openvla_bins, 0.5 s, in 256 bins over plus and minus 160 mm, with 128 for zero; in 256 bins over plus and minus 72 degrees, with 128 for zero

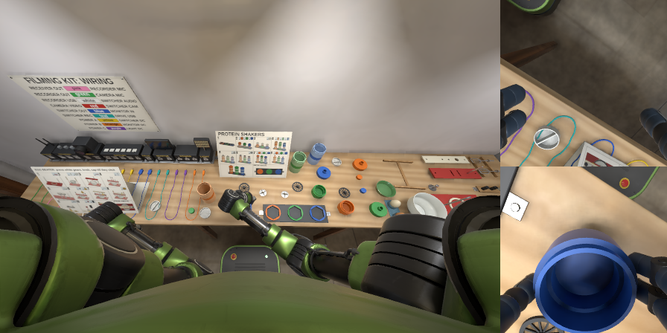R -28 220 899, 0 51 86, -82 49 -29, 68, tips 0 -42 145, 12 43 147, -12 43 147. L -520 301 698, 0 50 86, -88 42 -24, 95, tips 0 57 145, 12 -56 146, -12 -56 146. Base. Camera 955, 0 -51 -86

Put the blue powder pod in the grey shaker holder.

222 114 123 128 125 124 106 128 128 128 128 128 128 128 128 128 129 128 128 128 128 128 193 128 128 128 128 128 128 128 128 128 128 128 128
